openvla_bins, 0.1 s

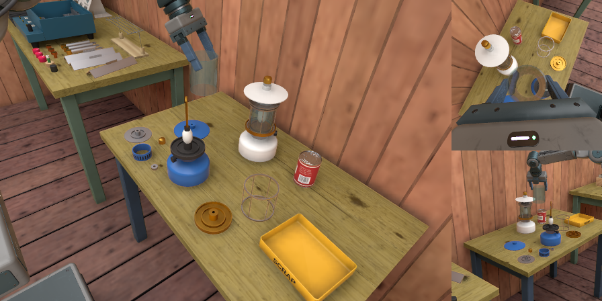R -55 -239 783, 45 81 38, -40 56 -73, 77. Base. Camera 661, 5 -77 -63

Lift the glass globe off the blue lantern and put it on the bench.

130 139 143 128 128 128 167 128 128 128
